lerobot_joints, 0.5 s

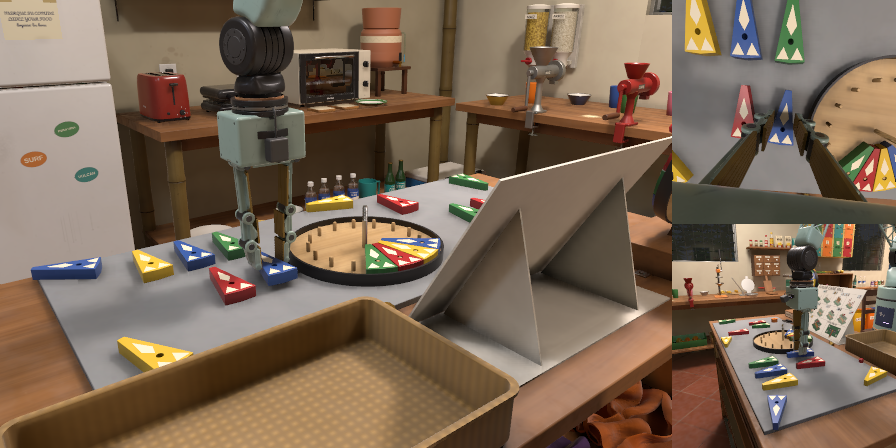R joints -13 52 103 -1 26 15, 794 171 62, 0 0 -100, -4 -100 0, 39. Torso joints 249. Base. Camera 6 592 431, 76 -55 -34, -59 -81 -1
{"j1.pos": -12.7, "j2.pos": 51.7, "j3.pos": 102.5, "j4.pos": -0.5, "j5.pos": 25.7, "j6.pos": 15.5, "grip.pos": 22, "t1.pos": 249.3, "forward.pos": 0.0, "left.pos": 0.0, "turn_left.pos": 0.0}

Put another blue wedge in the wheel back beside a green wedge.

{"j1.pos": -8.0, "j2.pos": 45.8, "j3.pos": 109.4, "j4.pos": -0.1, "j5.pos": 24.7, "j6.pos": 33.8, "grip.pos": 16, "t1.pos": 249.3, "forward.pos": 0.0, "left.pos": 0.0, "turn_left.pos": 0.0}
